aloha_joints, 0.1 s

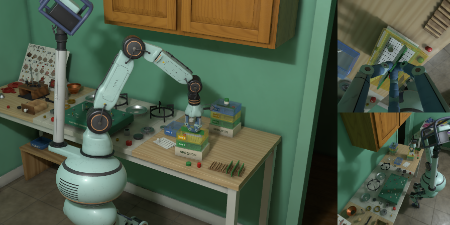R joints 48 15 108 14 48 116, 308 -329 142, 6 0 -100, -99 -14 -6, 1, tips 0 -10 146, 5 4 145, -6 4 145. Torso joints 212. Base. Camera -1435 -1264 1116, 77 48 -41, 53 -85 0
[0.834, 0.268, 1.883, 0.240, 0.844, 2.024, 0.00, 0.000, -0.010, 0.146, 0.005, 0.004, 0.145, -0.006, 0.004, 0.145, 0.212, 0.000, 0.000, 0.000]

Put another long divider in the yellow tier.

[0.830, 0.286, 1.895, 0.245, 0.814, 2.018, 0.00, 0.000, 0.005, 0.138, -0.006, -0.007, 0.136, 0.006, -0.007, 0.136, 0.212, 0.000, 0.000, 0.000]
